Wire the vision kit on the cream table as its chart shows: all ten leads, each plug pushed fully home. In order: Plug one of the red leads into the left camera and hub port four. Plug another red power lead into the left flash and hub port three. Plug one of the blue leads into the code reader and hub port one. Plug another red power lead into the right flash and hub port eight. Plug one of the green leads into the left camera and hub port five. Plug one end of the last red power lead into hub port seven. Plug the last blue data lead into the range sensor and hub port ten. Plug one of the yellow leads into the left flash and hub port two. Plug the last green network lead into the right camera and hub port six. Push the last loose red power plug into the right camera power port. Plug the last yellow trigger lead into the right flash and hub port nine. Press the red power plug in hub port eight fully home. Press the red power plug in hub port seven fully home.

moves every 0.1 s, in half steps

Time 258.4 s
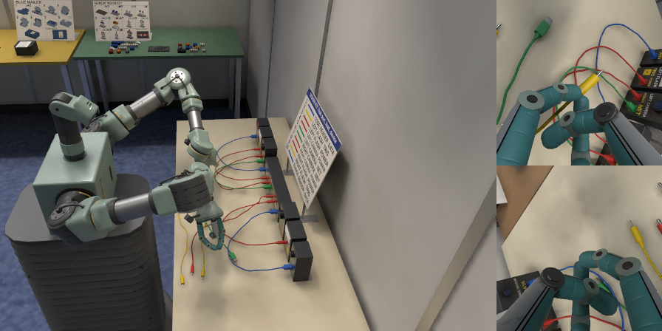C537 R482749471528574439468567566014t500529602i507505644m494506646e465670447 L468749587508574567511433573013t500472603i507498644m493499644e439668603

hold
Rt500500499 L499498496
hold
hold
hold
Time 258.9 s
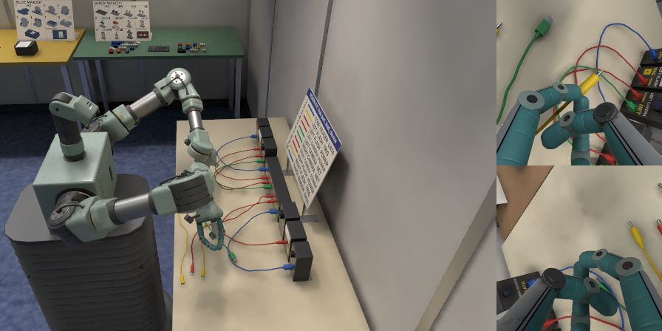C537 R482749471528574439468567566014t500528601i507505644m494506646e465670446 L468749587508574567511433573013t500472603i507498644m493499644e439668602

B500503500
Rt500500501 B500511500
B500524500
Rt500500501 B500537500
B500548500
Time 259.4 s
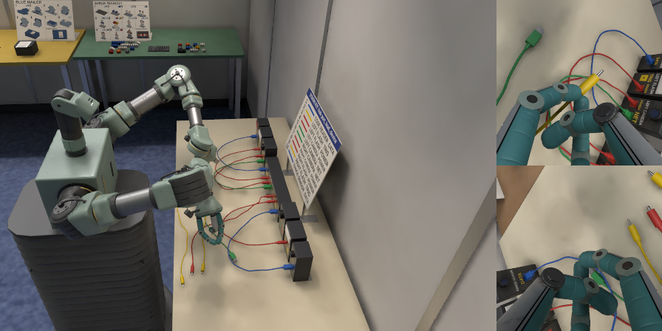C537 R481750480528574439468567567014t500528602i507505644m494506646e464670454 L467749596508574567511432573013t500472603i507498644m493499644e438668611

B500557500
Rt500500499 B500564500
Rt500499498 B500567500
B500567500
B500564500
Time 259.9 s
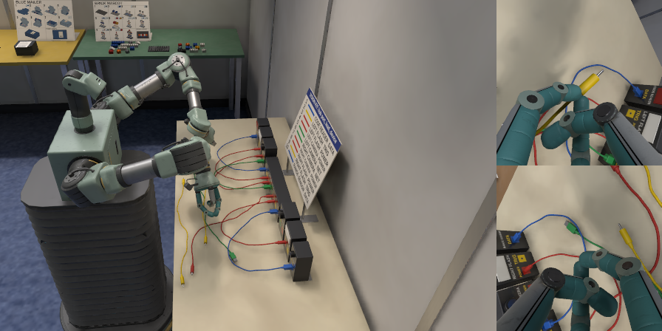C537 R477749513528574439468567566014t500528600i507505644m494506646e460670485 L463750629509574567511433573013t500472603i507498644m493499644e435668641

B500558500
Rt500501501 B500550500
Rt500501502 L498496494500500500500 B500540501
B500528500
B500515500
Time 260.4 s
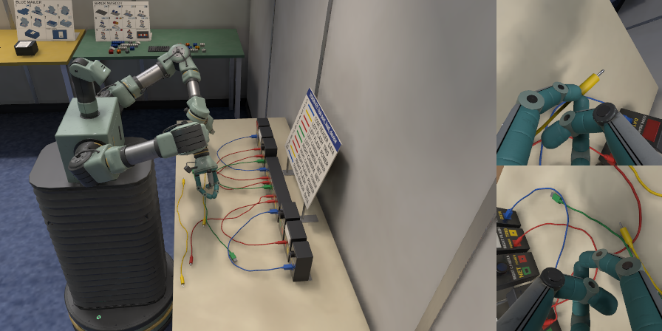C537 R474749534528574438468568566014t500528602i507505644m494506646e458670508 L461750650508574566511433574013t500472603i507498644m493499644e432668664

hold
Rt500500499
Rt500499498
hold
hold
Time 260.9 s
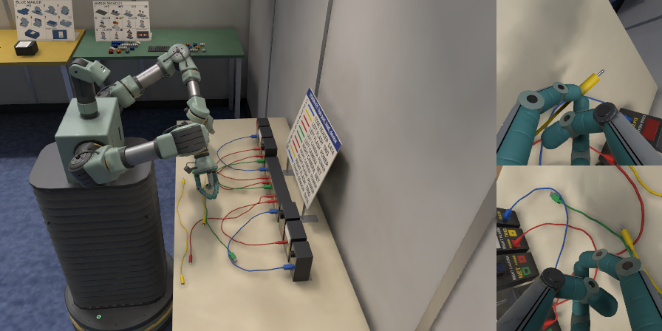C537 R475749533528574439468567566014t500528600i507505644m494506646e457670509 L461749650508574567511433573013t500472603i507498644m493499644e432669665

hold
R497498499t500501501
Rt500501502
hold
hold
